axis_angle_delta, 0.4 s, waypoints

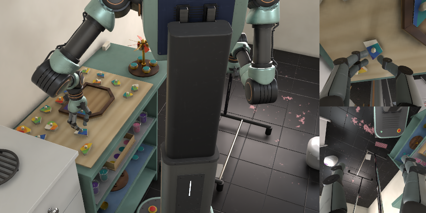R 258 -242 969, 0 0 -100, 0 100 0, 126, tips 0 -75 146, 12 74 147, -12 74 147. L 181 428 863, -8 -3 -100, 70 -71 -4, 19, tips 0 19 145, 12 -18 147, -12 -17 146. Base. Camera -1055 220 1955, 77 -9 -63, -10 -99 1

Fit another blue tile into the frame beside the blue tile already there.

right position: 0.0 0.0 0.0
left position: 0.1 0.0 -2.3; rotation: -0.57 0.25 -0.78 0.1; thumb: 0.0 0.0 0.0; index: 0.0 -0.1 0.0; middle: 0.0 0.0 0.0
base: 0.0 0.0 0.0
